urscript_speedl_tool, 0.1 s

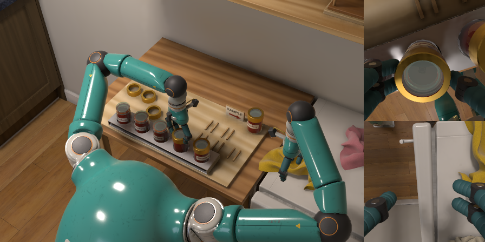R 278 1170 886, 0 100 0, 56 0 83, 63, tips 0 -41 146, 12 40 146, -12 40 147. L -57 1280 1124, 2 100 0, 55 -1 -84, 50, tips 0 33 145, 12 -35 146, -12 -34 146. Base. Camera 1383, -3 73 68, 100 4 0

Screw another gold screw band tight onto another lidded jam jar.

speedl(in_tool([0.000, 0.000, 0.000, 0.00, 0.00, 0.00]), a=5) # right
rq_move(127) # right
set_thumb([0.000, 0.000, 0.000]) # right
set_index([0.000, 0.000, 0.000]) # right
set_middle([0.000, 0.000, 0.000]) # right
speedl(in_tool([-0.008, -0.010, 0.001, 0.00, 0.00, 1.73]), a=5) # left
rq_move(183) # left
set_thumb([0.000, 0.000, 0.000]) # left
set_index([0.000, 0.000, 0.000]) # left
set_middle([0.000, 0.000, 0.000]) # left
set_base([0.000, 0.000, 0.00])
